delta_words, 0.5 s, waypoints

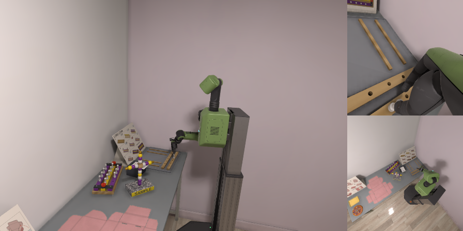R 47 805 1732, -1 100 0, -30 0 95, 9, tips 15 29 125, 15 64 125, 6 43 74, -10 40 66. Base. Camera 895, 2 26 96, 100 -6 0

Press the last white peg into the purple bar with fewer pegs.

R right 7 down 7 away 5 tipaway 1 ccw 1t500501500i500500500m500500500r500500500 B500500500
